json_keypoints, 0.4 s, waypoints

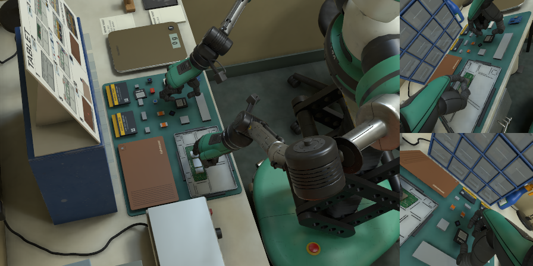R 478 -141 30, 0 0 -100, 100 9 0, 21, tips 16 21 106, 17 71 107, 6 43 73, -10 40 65, -21 39 59. L 412 74 28, -12 6 -99, -90 42 13, 0, tips 32 -78 94, 29 -110 121, 5 -41 64, -10 -38 59, -22 -37 55. Base. Camera 604 914 1370, -10 -57 -82, -99 15 1
{"right": {"points": [477.8, -141.4, 149.6, 457.4, -143.2, 29.6, 498.3, -139.5, 29.6], "thumb": [16.2, 21.0, 106.2], "index": [16.8, 70.8, 107.1], "middle": [6.1, 43.4, 73.4], "ring": [-10.0, 40.4, 64.7], "little": [-21.1, 38.9, 58.8]}, "left": {"points": [426.0, 67.2, 147.3, 402.7, 78.1, 29.7, 420.6, 69.6, 27.0], "thumb": [32.4, -78.3, 94.4], "index": [28.8, -109.6, 120.9], "middle": [5.4, -40.5, 64.1], "ring": [-9.7, -37.7, 58.9], "little": [-22.0, -37.5, 54.7]}, "base": [0.0, 0.0, 0.000]}

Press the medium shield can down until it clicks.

{"right": {"points": [479.0, -141.2, 151.2, 458.0, -143.0, 31.2, 499.8, -139.3, 31.2], "thumb": [16.8, 21.2, 106.5], "index": [16.9, 72.5, 107.9], "middle": [6.1, 43.4, 74.6], "ring": [-10.0, 40.5, 66.2], "little": [-20.9, 38.9, 59.1]}, "left": {"points": [425.8, 67.9, 136.5, 401.4, 79.5, 19.1, 419.4, 71.1, 16.3], "thumb": [32.4, -78.4, 94.4], "index": [27.9, -109.6, 121.9], "middle": [5.4, -40.7, 63.8], "ring": [-10.2, -37.1, 59.0], "little": [-21.2, -37.1, 54.8]}, "base": [0.0, -0.1, 0.000]}
